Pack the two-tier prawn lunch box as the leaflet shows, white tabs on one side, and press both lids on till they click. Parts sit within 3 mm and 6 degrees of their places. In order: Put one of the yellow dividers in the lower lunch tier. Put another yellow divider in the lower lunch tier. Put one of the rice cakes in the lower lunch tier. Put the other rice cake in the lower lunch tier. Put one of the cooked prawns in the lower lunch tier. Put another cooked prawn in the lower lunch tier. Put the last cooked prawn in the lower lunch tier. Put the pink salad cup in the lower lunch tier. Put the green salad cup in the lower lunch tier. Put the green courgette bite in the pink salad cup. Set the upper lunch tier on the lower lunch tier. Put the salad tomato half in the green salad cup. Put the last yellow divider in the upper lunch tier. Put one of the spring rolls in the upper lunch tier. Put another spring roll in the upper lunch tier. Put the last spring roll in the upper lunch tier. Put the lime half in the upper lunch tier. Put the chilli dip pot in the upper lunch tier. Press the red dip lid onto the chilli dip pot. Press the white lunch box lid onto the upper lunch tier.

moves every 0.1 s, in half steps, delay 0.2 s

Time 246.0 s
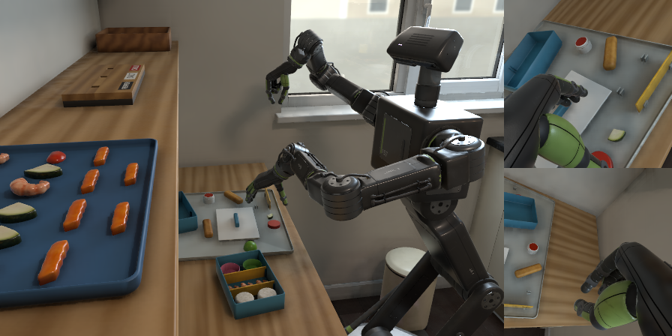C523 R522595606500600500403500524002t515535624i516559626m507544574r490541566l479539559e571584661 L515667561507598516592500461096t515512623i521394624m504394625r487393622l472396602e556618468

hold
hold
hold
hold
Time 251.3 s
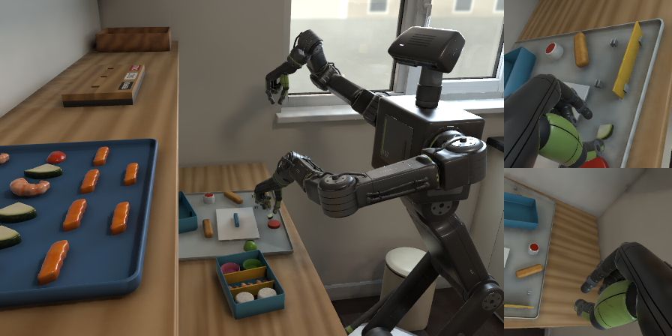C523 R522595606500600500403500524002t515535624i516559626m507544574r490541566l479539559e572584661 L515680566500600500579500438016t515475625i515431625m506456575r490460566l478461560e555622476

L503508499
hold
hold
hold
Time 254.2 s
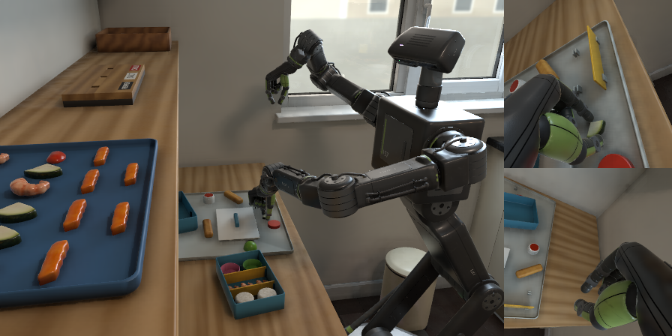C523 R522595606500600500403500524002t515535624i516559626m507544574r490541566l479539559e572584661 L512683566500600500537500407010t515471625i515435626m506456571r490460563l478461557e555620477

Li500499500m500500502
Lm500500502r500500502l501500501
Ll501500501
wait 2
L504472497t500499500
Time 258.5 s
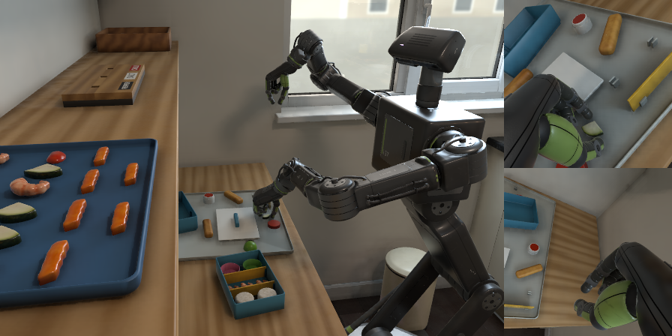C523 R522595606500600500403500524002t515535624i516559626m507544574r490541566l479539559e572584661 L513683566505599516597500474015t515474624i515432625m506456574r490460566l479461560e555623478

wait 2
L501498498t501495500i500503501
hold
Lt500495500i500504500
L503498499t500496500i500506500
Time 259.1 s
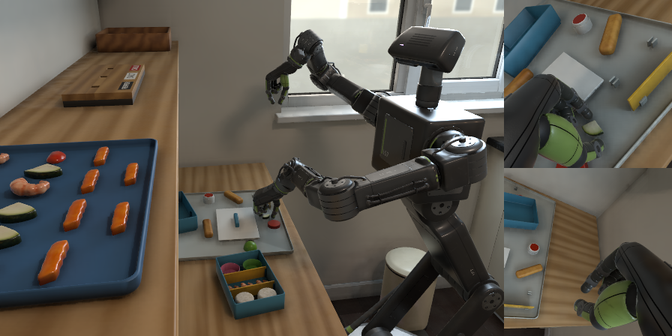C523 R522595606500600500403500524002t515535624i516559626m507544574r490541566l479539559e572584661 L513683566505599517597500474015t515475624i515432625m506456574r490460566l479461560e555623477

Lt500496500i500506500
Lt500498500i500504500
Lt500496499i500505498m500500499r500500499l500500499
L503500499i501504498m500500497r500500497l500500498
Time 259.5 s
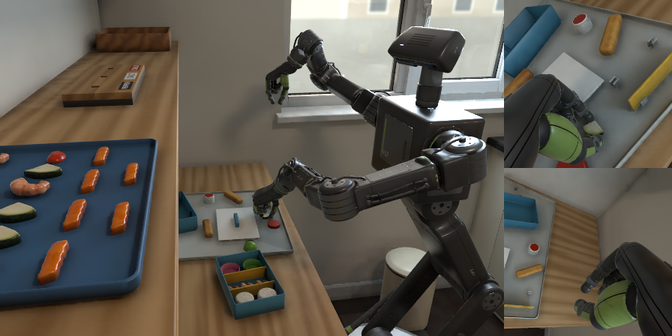C523 R522595606500600500403500524002t515535624i516559625m507544574r490541566l479539559e572584661 L513683566504599517597500474008t515470625i515437626m506456574r490460566l479461560e555623477

Lt500493498i501506498l500500497
Lm500500497r500500497
Lm500500497r500499498l500499498
hold
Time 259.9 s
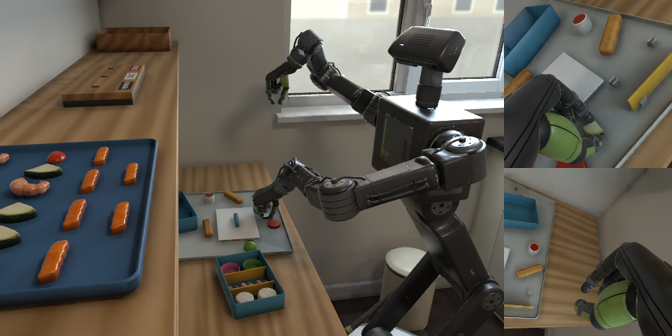C523 R522595606500600500403500524002t515535624i516559626m507544574r490541566l479539559e572584661 L513683566505599517597500474007t515469624i515438625m506456572r490460563l479461557e555623477

hold
L504488497
L504474497t501495499r500500499e495484502
L501456498i501505499e493472496
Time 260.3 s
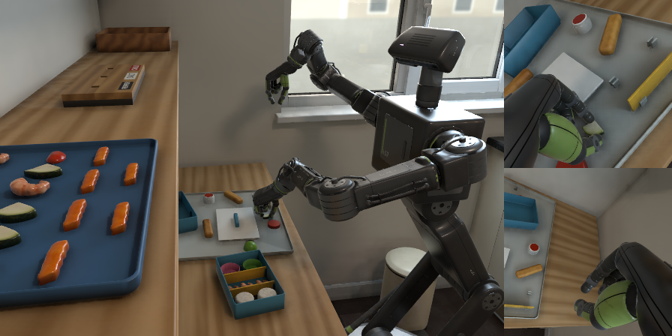C523 R522595606500600500403500524002t515535624i516559626m507544574r490541566l479539559e572584661 L513683566505599517597500474007t515469624i515438625m506456569r490459562l478460556e555623477

L501448498t500495499e493468496
L503466499
L503486499r500500501
hold
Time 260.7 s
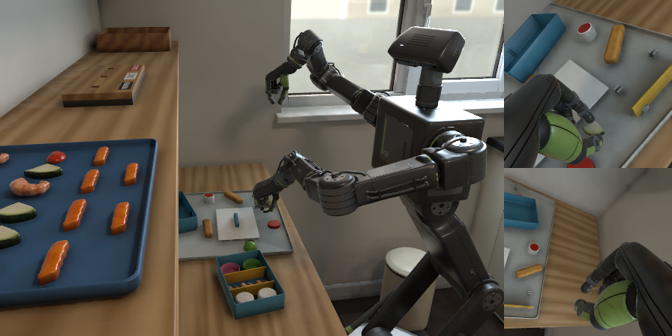C523 R522595606500600500403500524002t515535624i516559626m507544574r490541566l479539559e572584661 L513674566504599517597500475007t515469625i516438626m506456569r490459561l478460556e554617476

Lm500500501l501501501
Lt500498501i500502501m500500505r500500504l501501504
Ll500501504
Lt500497501i500503501
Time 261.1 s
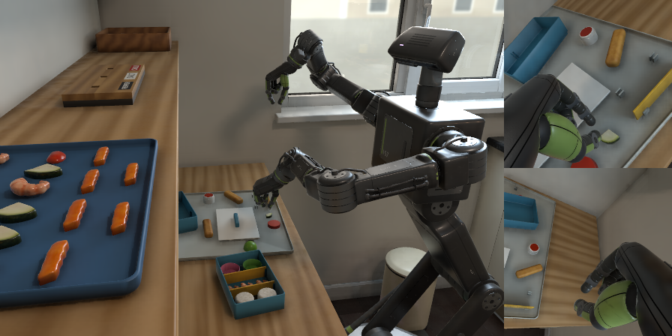C523 R522595606500600500403500524002t515535624i516559626m507544574r490541566l479539559e572584661 L513674566505599517597500475000t515464624i516443625m506456570r490459562l479460556e554617476

Lt500495500i500505500
L501496498499504502500t500512500i499487500
L502488496497510501500i499486499
L501486494495520502500
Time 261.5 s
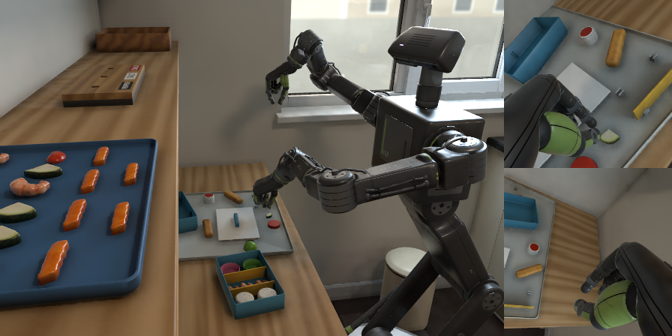C523 R522595606500600500403500524002t515535624i516559626m507544574r490541566l479539559e572584661 L513674566504599516596500473000t515462625i516444626m506456574r490459566l478461560e554617476

L500488496494528503500
L501492494494532503500t500502500
L501492494494532503500
L501490494493532505500
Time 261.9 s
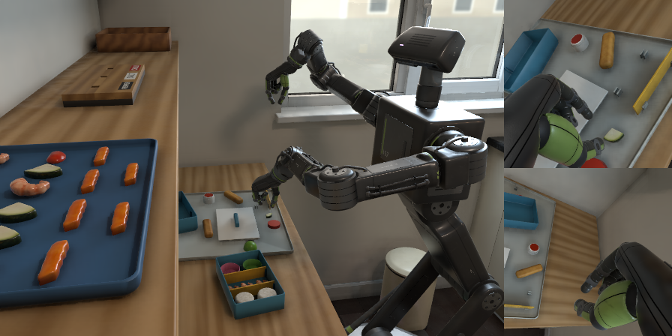C523 R522595606500600500403500524002t515535624i516559626m507544574r490541566l479539559e572584661 L513672565505599510590500456016t515474625i515432625m507456574r490459566l478461560e554614474

L503490495493534505500e498480495
L503492495494534506500e498482495
L501492494494532506500
L501492494495530504500
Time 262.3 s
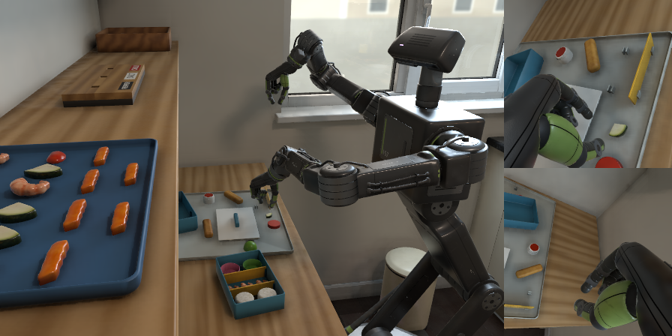C523 R522595606500600500403500524002t515535624i516559625m507544574r490541566l479539559e572584661 L512671564503600504578500437016t515475625i515431625m507456574r490459566l478461560e553611473

L501492494495526504500
L503494495498518504500
hold
hold
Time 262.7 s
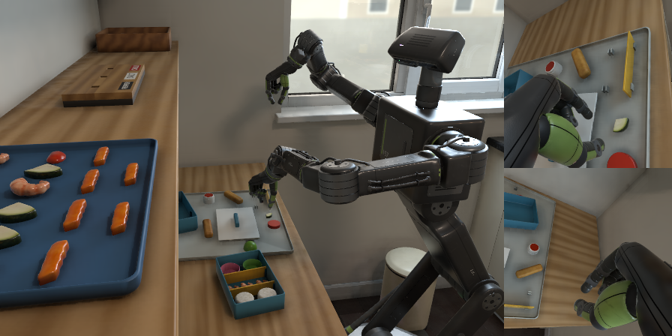C523 R522595606500600500403500524002t515535624i516559626m507544574r490541566l479539559e572584661 L512669563500600500562500422016t515475625i515431625m507456574r490459566l478461560e553609472

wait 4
L504500500
hold
L503498499
hold
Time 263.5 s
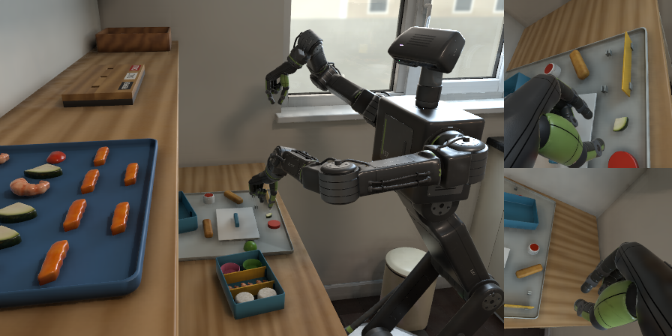C523 R522595606500600500403500524002t515535624i516559626m507544574r490541566l479539559e572584661 L512670563500600500562500421016t515475625i515431625m507456574r490459566l478461560e553609472

hold
L509510512500504500500
L516524525500508500500
L514536524499508502500
L508540514
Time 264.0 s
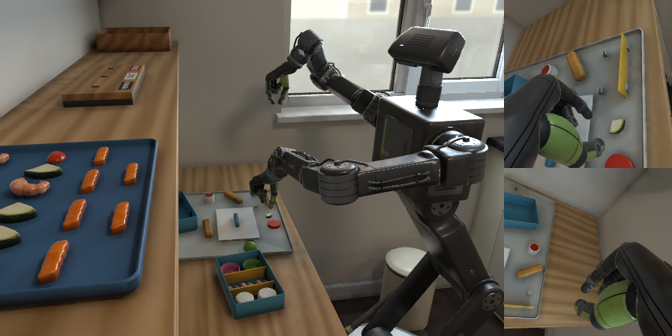C523 R522595606500600500403500524002t515535624i516559626m507544574r490541566l479539559e572584661 L514672566500600500559500419016t515475625i515431625m507456574r490459566l478461560e553611474

L505538503
L503534499e502516508
L504526497
L504516497
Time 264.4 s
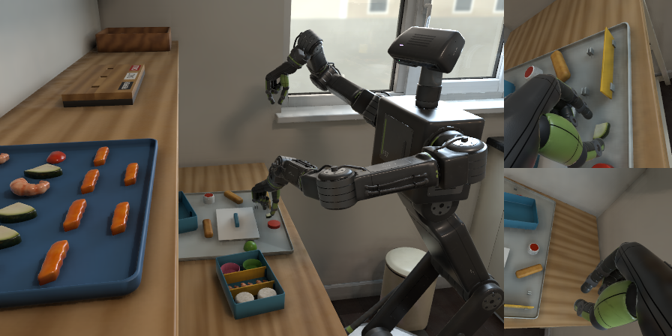C523 R522595606500600500403500524002t515535624i516559626m507544574r490541566l479539559e572584661 L515680568500600500558500418016t515475625i515431625m507456574r490459566l478461560e553615477

L503508499
hold
hold
hold
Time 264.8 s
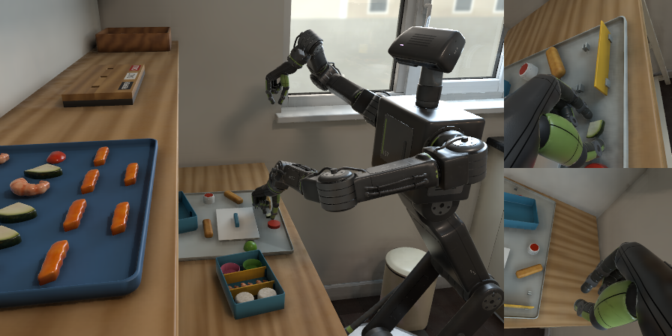C523 R522595606500600500403500524002t515535624i516559626m507544574r490541566l479539559e572584661 L515683568499600500558500418017t515476625i515432625m507456574r490459566l478461560e554617477

L502500496
L502496496t500493500i499503501
hold
Lt500494500i500505500
Lt500494500i501508500
Lt500495500i501508500
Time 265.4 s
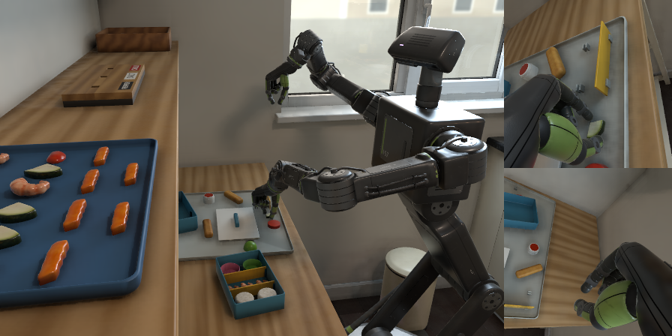C523 R522595606500600500403500525002t515535624i516559626m507544574r490541566l479539559e572584661 L515683568500600500558500418009t515469625i515434626m507456574r490459566l478461560e554617477

Lt500498499i500504499
Lt501497498i501504498m500500498r500500499l501500498
L503500499500502500500r500500498
L501498498500510500500i500503499m500500497l500500498
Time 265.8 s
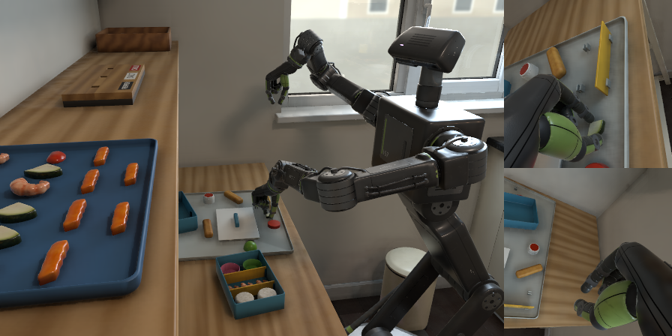C523 R522595606500600500403500524002t515535624i516559625m507544574r490541566l479539559e572584661 L515683568500600500558500418007t515469625i515437626m507456574r490459565l479461559e554617477

L498498495501518498500t500497499r500500498
L496498491501524498500
L497498489500530500500
L497498489502532501500
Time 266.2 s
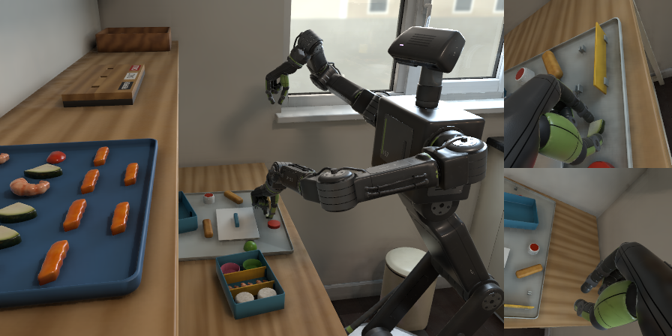C523 R522595606500600500403500524002t515535624i516559626m507544574r490541566l479539559e572584661 L514683567500600500548500412007t516469624i515437626m507456571r490459563l478461557e554617477

L496498491502532501500
L496498491500532500500
L496498491500532500500
L498498492502528501500
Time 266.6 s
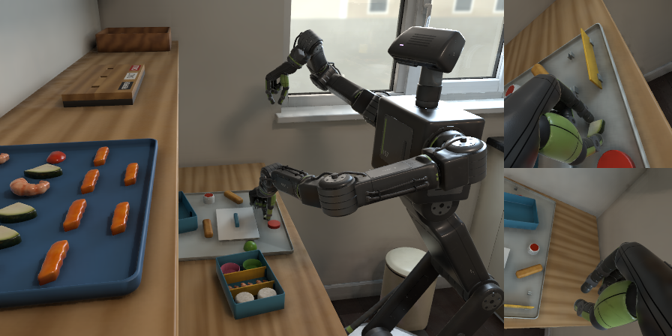C523 R522595606500600500403500524002t515535624i516559625m507544574r490541566l479539559e572584661 L513683565500600500528500404007t515469624i515437626m507456571r490459563l478461557e554619476

L499498493502522501500i501502500l500500499
L498496495500512500500t500499500i500501500l500500499
Lt500501500i500499500l500500501
L503498499t500504500i499497499l500500501
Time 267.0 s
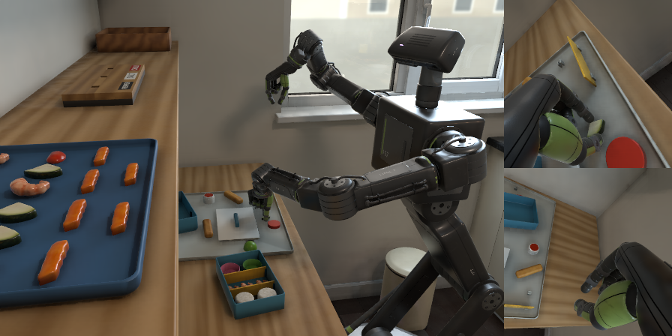C523 R522595606500600500403500524002t515535624i516559626m507544574r490541566l479539559e572584661 L511683564500600500510500401007t515469624i515437626m507456571r490459563l478461557e555623478

Lt500505500i499495500
Lt500505500i500494500m500500502r500500502l500500501
Lt500503500i500496500l501500501
Ll501500501
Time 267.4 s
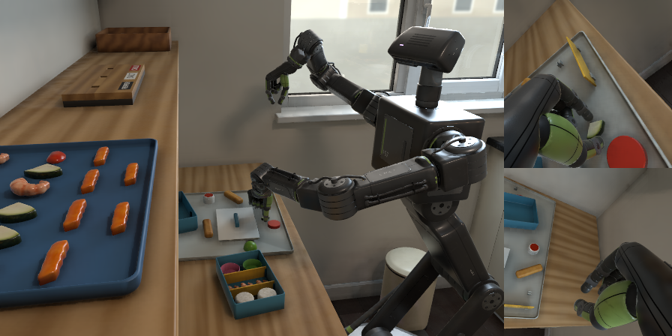C523 R522595606500600500403500524002t515535624i516559626m507544574r490541566l479539559e572584661 L511683564500600500509500400015t515474624i515432626m507456571r490459563l478461558e555623479

Li500500499m500500502r500500502l501500501
Li500501500l500500501
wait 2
L501482498e495482502
L501466498e494476499
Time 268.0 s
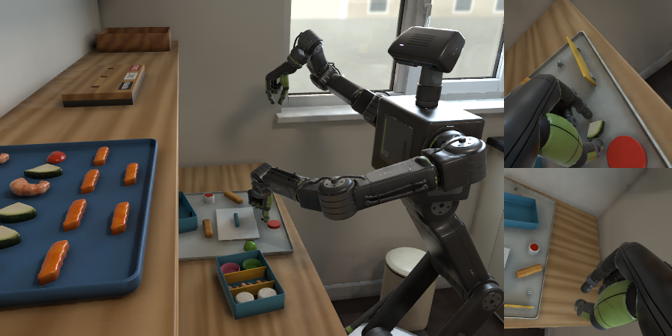C523 R522595606500600500403500524002t515535624i516559626m507544574r490541566l479539559e572584661 L511683564500600500510500400016t515475624i515431626m507456574r491460566l479461560e555623479

L504458497
L504462497
L501476498
L503490499
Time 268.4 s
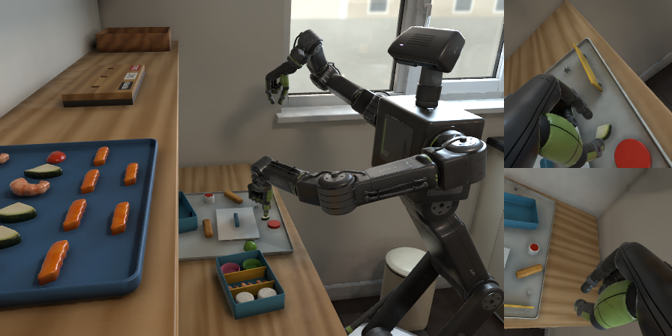C523 R522595606500600500403500524002t515535624i516559626m507544574r490541566l479539559e572584661 L511677564500600500510500400016t515475624i515431626m507456574r491460566l479461560e554619478

hold
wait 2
Lt500504501i500494501
Lt499515502i499482502
Lt500527501i500473500
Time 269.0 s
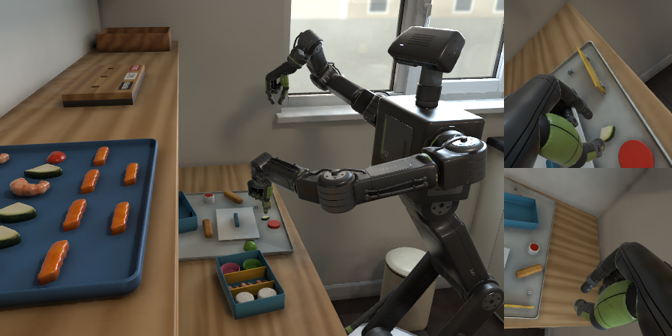C523 R522595606500600500403500524002t515535624i516559626m507544574r490541566l479539559e572584661 L511675564500600500510500400018t515476624i515430626m507456574r491460566l479461560e554618478

Lt500531498i500472497
Lt501523497i501481496
Lt500512497
hold
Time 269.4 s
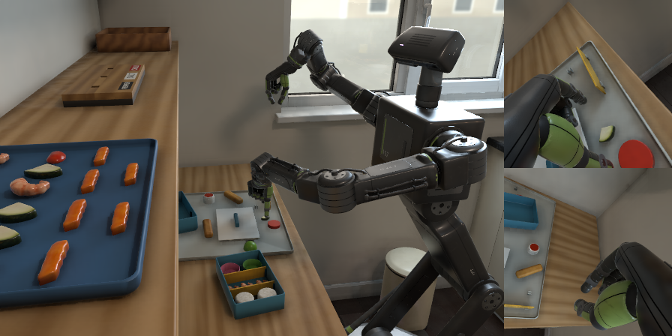C523 R522595606500600500403500524002t515535624i516559626m507544574r490541566l479539559e572584661 L511675564500600500510500400066t515508624i515398625m507456574r491460566l479461560e554618478

hold
hold
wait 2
L501496498499502502500t500498501i500501501
L499490497499508502500t500484501i499517499
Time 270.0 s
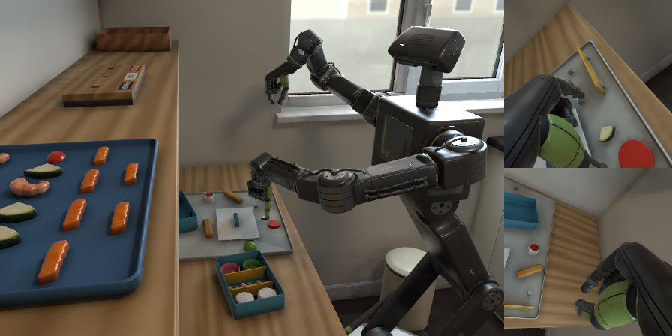C523 R522595606500600500403500524002t515535624i516559626m507544574r490541566l479539559e572584661 L511675564500600500510500400072t515512623i515395624m507456574r491460566l479461560e554618478

L495484497500514500500t500483500i499518498
L489488496500522500500t500487498i500514494
L487496495500528500500t500492493i501513484
L487500495502530501500t501489485i502511486
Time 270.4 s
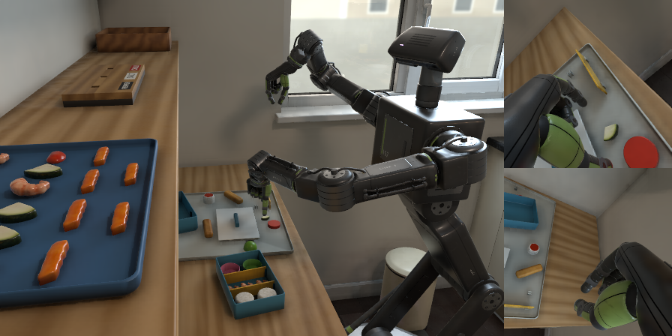C523 R522595606500600500403500524002t515535624i516559626m507544574r490541566l479539559e572584661 L509673563500600500499500400046t515496623i515413621m507456574r491460566l479461560e554617481

L487500495502530501500t501490485i502510490
L489502496500526500500t501489490i501504498
L492504498500520500500t500494497i500501500
L498502499500512500500t499500500i500501500m500500499r500500499l500500499
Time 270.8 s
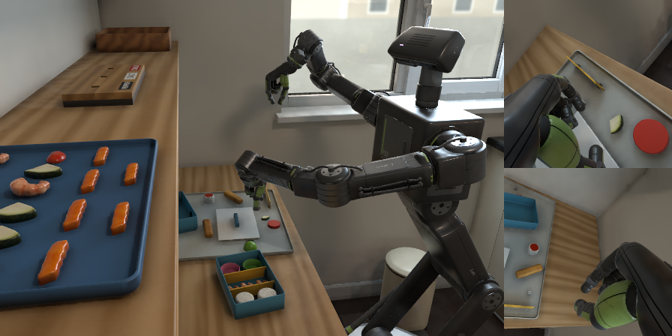C523 R522595606500600500403500524002t515535624i516559626m507544574r490541566l479539559e572584661 L506673563500600500480500402028t516484609i517426607m507456574r491460566l479461560e554619488

Lt500499499i500503500m499500500r499500500l501500500
Lt501497499
Lt501497499i500501500l500500501
L502498496t500499499i500501499m500500499r500500499l500500499
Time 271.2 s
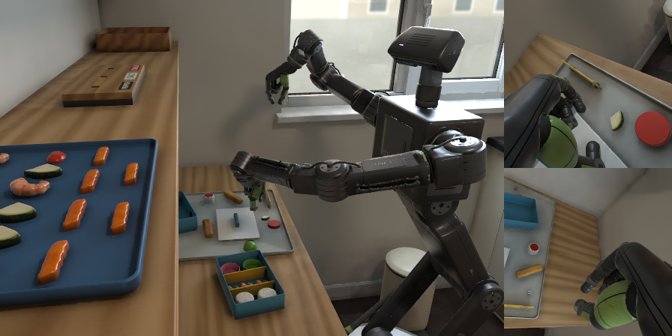C523 R522595606500600500403500524002t515535624i516559626m507544574r490541566l479539559e572584661 L505674563500600500472500404022t516480607i517429608m506456574r490460566l479461559e554618494

Lt500498500i500501500m501500500r501500500l500501500
Lt500499500i500502500m500500499r500500499l500500499
Lm500500498r500500499l500500499
Li500499500m500500501r500500501l500499500
Li500499500r500500501
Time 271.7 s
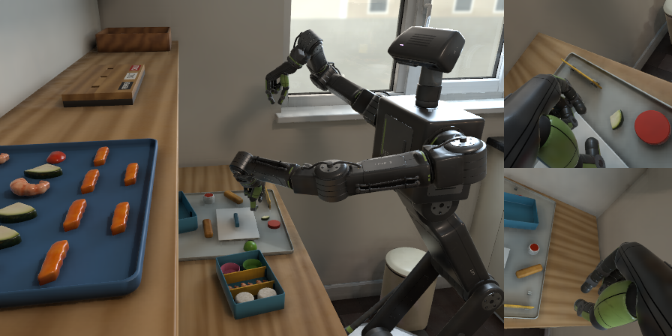C523 R522595606500600500403500524002t515535624i516559626m507544574r490541566l479539559e572584661 L505674563500600500473500404019t517477606i517431607m506456573r490460565l478461559e554618494

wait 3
L518508501500492500500
L531522501500484500500
L530534500500484500500e505520462
L521540500500490500500e506520485
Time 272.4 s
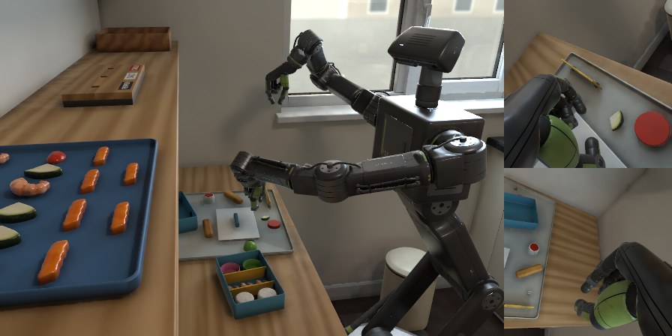C523 R522595606500600500403500524002t515535624i516559626m507544574r490541566l479539559e572584661 L507676563500600500476500403019t517477606i517430608m506456575r490460566l478461559e554621489

L512540500e505518503
L506536501e508520511
L503528499e507518513
L503518499e507512508
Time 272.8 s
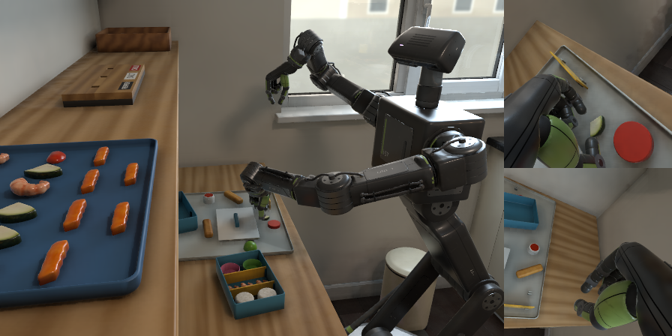C523 R522595606500600500403500524002t515535624i516559626m507544574r490541566l479539559e572584661 L511685563500600500483500402019t517477606i517430608m506456575r490460566l478461559e555625487

L502508496e502504505
hold
hold
Lt501499501
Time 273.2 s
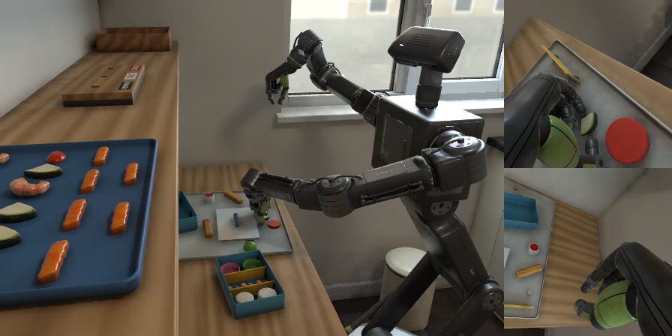C523 R522595606500600500403500524002t515535624i516559626m507544574r490541566l479539559e572584661 L511688564500600500482500402019t516477606i517430607m506456575r490460566l478461559e556626488

hold
L501498498i500499501
hold
L503498499
hold
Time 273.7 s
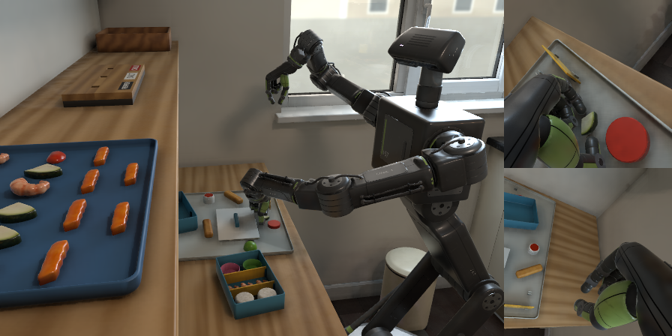C523 R522595606500600500403500524002t515535624i516559626m507544574r490541566l479539559e572584661 L511688564500600500482500402019t517476607i517429608m506456575r490460566l478461559e556626488

Li499500501
hold
Lt500500499
hold
L501502498t500495499i500505500
hold
Lt500496500i500505500
Li500505500
Lt500499500i500504500
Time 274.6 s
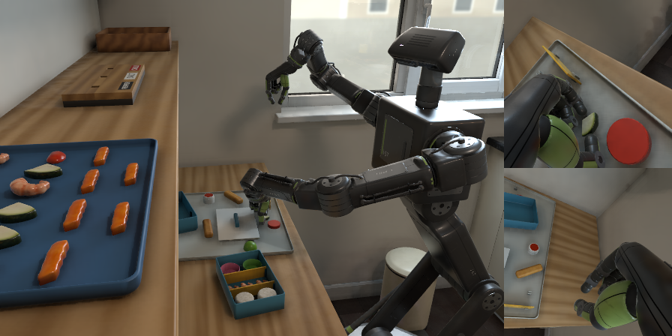C523 R522595606500600500403500524002t515535624i516559626m507544574r490541566l479539559e572584661 L510688564500600500482500402012t517472606i517434607m506456575r490460566l478461559e556626489

Lt500498501i500504501
Lt500499500i500500501
Li500501499m500500498r500500499l501500499
Lm500500497r500500497l501500498
